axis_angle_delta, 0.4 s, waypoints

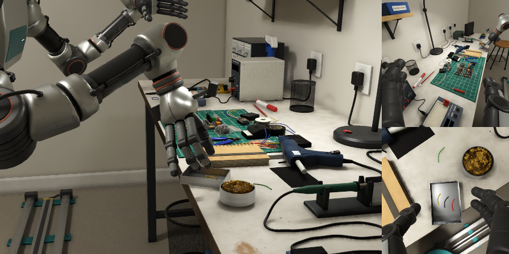R 534 -418 854, 40 -21 -89, -47 -88 0, 86, tips 0 -52 145, 23 51 147, 0 51 147, -23 102 130. L 566 327 1111, 49 -83 -27, -87 -46 -17, 126, tips 0 76 145, 23 -74 147, 0 -74 147, -23 -74 147. Base. Camera 344 -1292 1163, 18 95 -27, 98 -19 1

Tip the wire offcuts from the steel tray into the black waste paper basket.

right position: 0.2 -0.1 -2.8; rotation: 0.54 -0.74 0.41 0.1; gripper: 7.7; thumb: 0.0 0.3 0.0; index: 0.0 -0.3 0.0; middle: 0.0 -0.3 0.0; ring: 0.0 0.1 0.0
left position: 0.0 0.0 0.0
